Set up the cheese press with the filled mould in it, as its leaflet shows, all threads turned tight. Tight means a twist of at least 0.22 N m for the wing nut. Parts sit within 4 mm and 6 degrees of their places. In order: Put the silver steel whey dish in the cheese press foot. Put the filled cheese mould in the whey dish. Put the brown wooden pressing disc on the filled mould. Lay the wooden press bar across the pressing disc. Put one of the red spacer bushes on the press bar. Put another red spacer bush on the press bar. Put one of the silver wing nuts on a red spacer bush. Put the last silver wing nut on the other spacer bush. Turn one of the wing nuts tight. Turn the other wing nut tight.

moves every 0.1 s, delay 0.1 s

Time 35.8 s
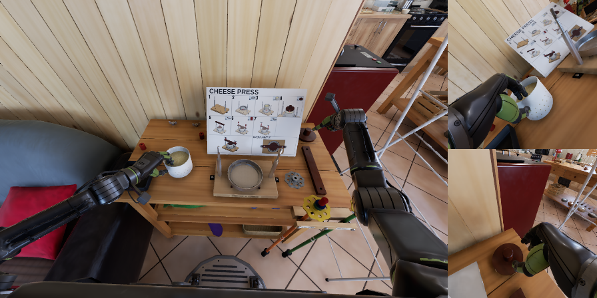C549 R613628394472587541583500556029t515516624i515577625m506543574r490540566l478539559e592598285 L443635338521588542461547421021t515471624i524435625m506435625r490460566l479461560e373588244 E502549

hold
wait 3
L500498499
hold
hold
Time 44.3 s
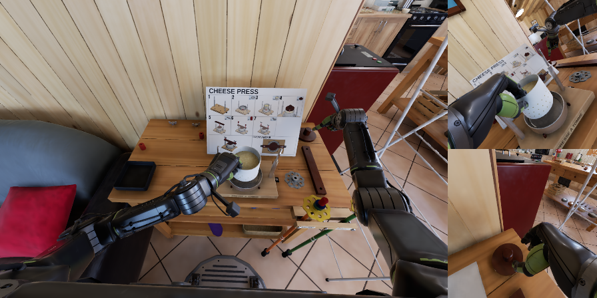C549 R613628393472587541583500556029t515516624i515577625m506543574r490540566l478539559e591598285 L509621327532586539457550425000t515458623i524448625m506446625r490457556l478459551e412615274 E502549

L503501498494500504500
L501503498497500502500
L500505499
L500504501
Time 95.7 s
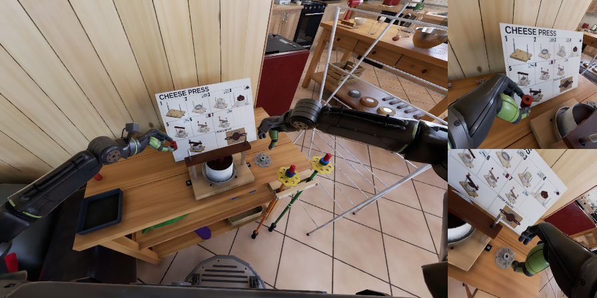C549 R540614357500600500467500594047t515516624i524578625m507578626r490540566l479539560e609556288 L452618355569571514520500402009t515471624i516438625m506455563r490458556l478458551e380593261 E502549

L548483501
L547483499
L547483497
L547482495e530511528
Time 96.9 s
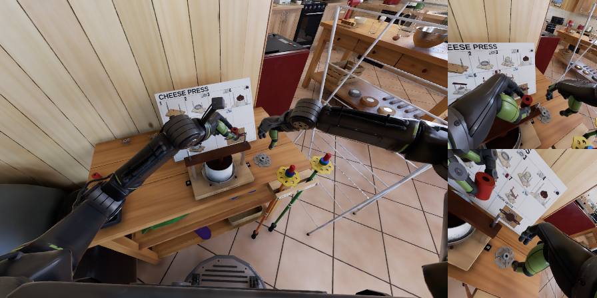C549 R540613357500600500467500594047t515516624i524578625m507578626r490540566l479539560e608556288 L508597349569571515521500402010t515471624i516438625m506455563r490457555l478458551e420604292 E502549

L503497498
hold
hold
hold
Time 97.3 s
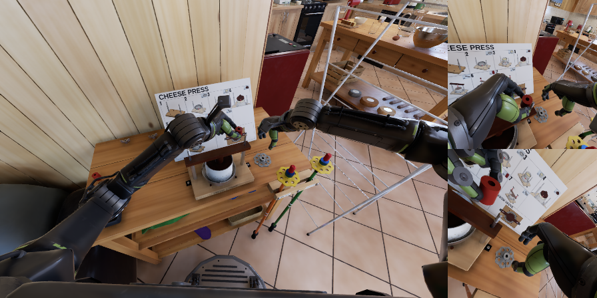C549 R540613357500600500467500594047t515516624i524578625m507578626r490540566l479539560e609556288 L509596349569571515521500402010t515471624i516438625m506455563r490457555l478458551e421604292 E502549

hold
L498499499
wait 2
L499499499500499500500
hold
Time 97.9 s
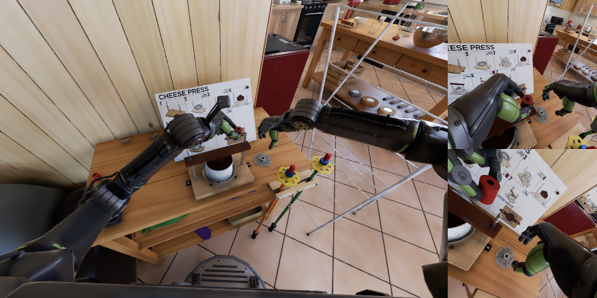C549 R540613357500600500467500594047t515516624i524578625m507578626r490540566l479539560e609556288 L509596349569571515521500402010t515471624i516438625m506455563r490457555l478458551e421604292 E502549

hold
L504499500
L509500502
L513500503
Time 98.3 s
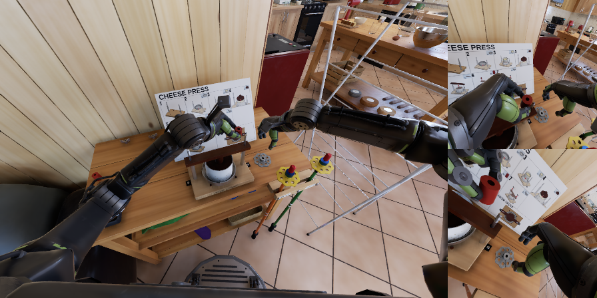C549 R540613357500600500467500594047t515516624i524578625m507578626r490540566l479539560e609556288 L510596349569571515522500402010t515471624i516438625m506455563r490457555l478458551e423604293 E502549

L515500503500500499500
L511500503
L506502503
L502503502
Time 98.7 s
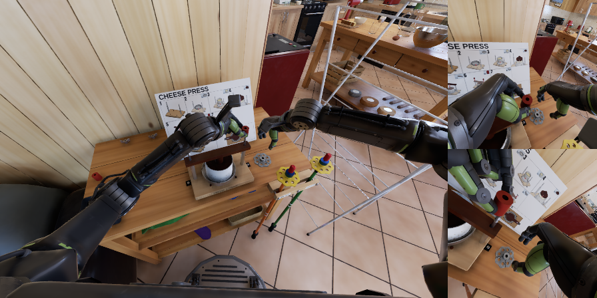C549 R540613357500600500467500594047t515516624i524578625m507578626r490540566l479539560e608556287 L515597351569570515522500402010t515471624i516438625m506455563r490457555l478458551e427604294 E502549

L500504501
L500504500
L500504499
L499504499
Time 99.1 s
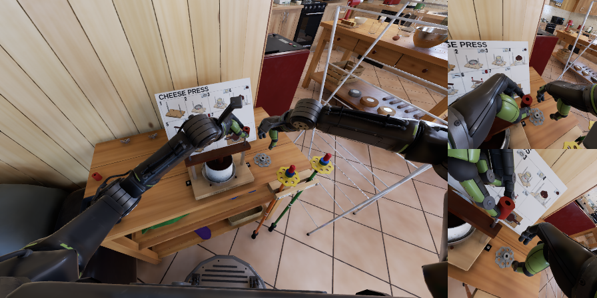C549 R540613357500600500467500594047t515516624i524578625m507578626r490540566l479539560e609556287 L516599352570570515522500402010t515471624i516438625m506455563r490457555l478458551e427605293 E502549

L498503498
hold
hold
hold
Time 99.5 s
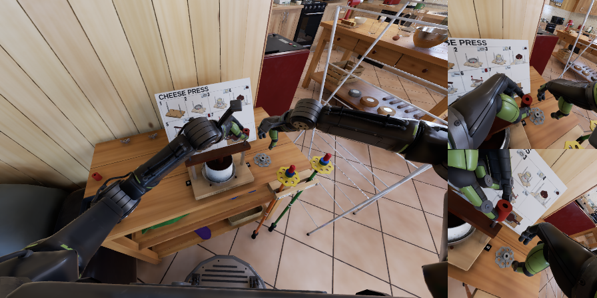C549 R540613357500600500467500594047t515516624i524578625m507578626r490540566l479539560e609556287 L516601352570570515522500402010t515471624i516438625m506455563r490457555l478458551e427605293 E502549

L498502498
L498506498
L498508497
L498507497
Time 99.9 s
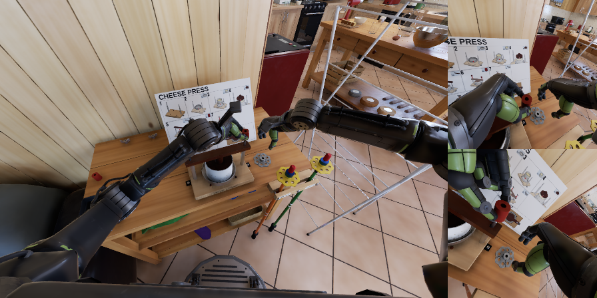C549 R540613357500600500467500594047t515516624i524578625m507578626r490540566l479539560e609556287 L516602351570570515522500402010t516471624i516438625m506455563r490457555l478458551e426607291 E502549

L498506498
L498505500
L499504500
L499503501
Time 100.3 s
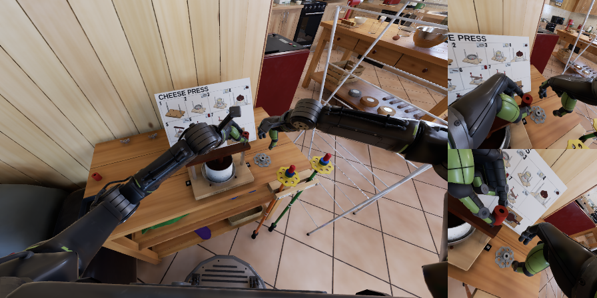C549 R540613357500600500467500594047t515516624i524578625m507578626r490540566l479539560e609556287 L516605351570570515522500402009t517471624i516438625m506455563r490457555l478458551e426608290 E502549

L499504500
L499504499e497499500
L499502498
hold
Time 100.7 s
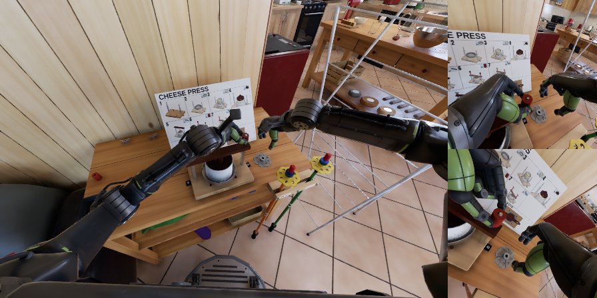C549 R540613357500600500467500594047t515516624i524578625m507578626r490540566l479539560e609556288 L516607352569570515522500402010t516471624i516438625m506455563r490457555l478458551e425608290 E502549

hold
L499505499
L499511499
L499511499
